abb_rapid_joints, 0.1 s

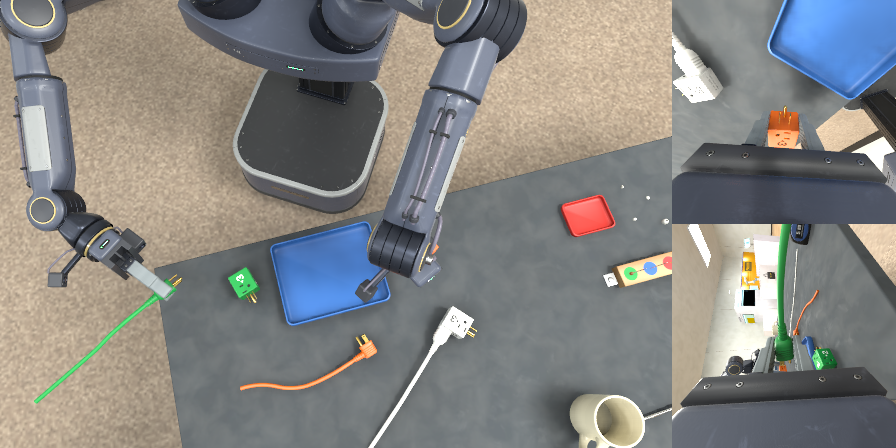R joints 13 77 36 49 34 47 -24, 718 31 130, 30 94 -17, 5 -20 -98, 24. L joints 26 46 20 68 -47 82 -28, 516 411 76, -25 17 -95, -54 -84 -1, 39. Torso joints 495. Camera 750 348 936, -27 -10 -96, -31 95 -1
T_ROB_R: MoveAbsJ [13.3,76.5,35.8,48.9,34.5,47.4,-23.5], vmax, fine, tool0;
T_ROB_R: g_MoveTo 24.2;
T_ROB_L: MoveAbsJ [26.2,46.2,20.3,67.9,-46.6,82.4,-28.1], vmax, fine, tool0;
T_ROB_L: g_MoveTo 39.3;
Set_torso [494.9];

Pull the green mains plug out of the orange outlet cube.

T_ROB_R: MoveAbsJ [13.3,76.6,35.8,48.9,34.5,47.4,-23.6], vmax, fine, tool0;
T_ROB_R: g_MoveTo 0.0;
T_ROB_L: MoveAbsJ [27.1,49.5,20.5,69.0,-50.1,79.6,-28.5], vmax, fine, tool0;
T_ROB_L: g_MoveTo 29.7;
